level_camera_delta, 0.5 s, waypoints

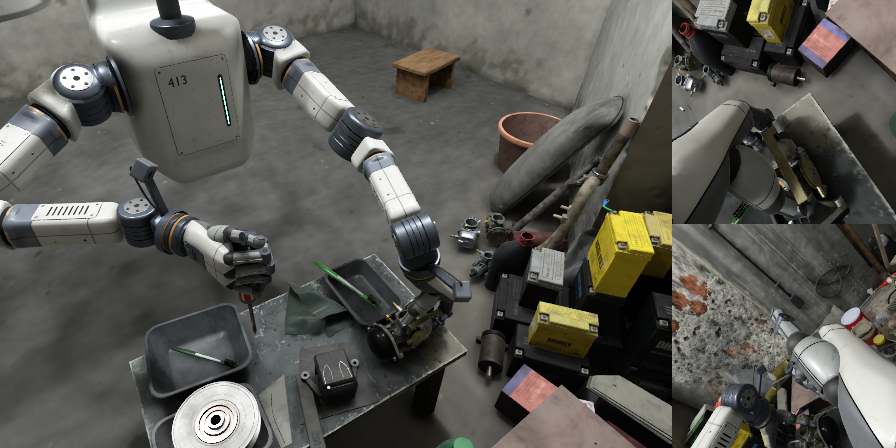R -79 404 447, 96 6 27, 27 4 -96, 0, tips 65 95 80, 22 46 73, 5 45 75, -12 43 75, -30 54 78. L 141 648 483, -31 93 -18, -81 -36 -46, 73, tips 15 2 125, 21 -81 125, 5 -90 126, -12 -82 122, -28 -83 109. Camera 916, -1 64 77, 100 2 0

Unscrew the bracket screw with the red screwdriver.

R500500500500500500500t499500500i500500497m500501497r500500498l500500500 L500489501500500500485t499474501i500519497m500509499r500505500l500500500
